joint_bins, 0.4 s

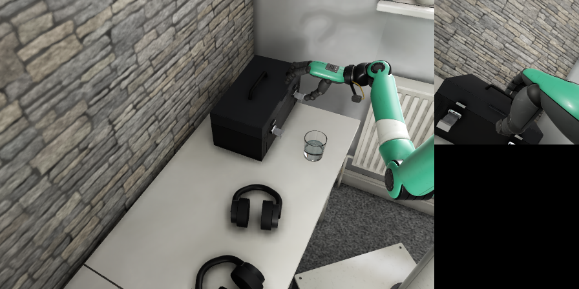R joints 108 13 92 68 -71 -68, 118 -619 225, 46 -42 -79, 58 -54 62, 75, tips 21 11 153, 30 106 155, 6 106 154. Camera 590 283 1035, -11 -67 -74, -96 25 -9

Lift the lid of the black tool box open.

129 128 126 130 128 126 160 128 128 128 128 128 128 128 128 128
